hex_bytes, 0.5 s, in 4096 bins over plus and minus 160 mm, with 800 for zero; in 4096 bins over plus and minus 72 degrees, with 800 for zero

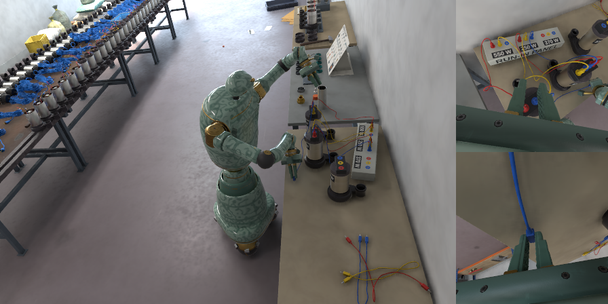R 144 1395 1501, 2 80 -61, 94 -23 -26, 12. L 356 1041 1879, 40 77 -50, -78 -1 -63, 20. Base. Camera 1428, -10 61 79, 99 17 0

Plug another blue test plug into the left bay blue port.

5E38A52BD89E8C1922FFF804805800800800800D1E800800800
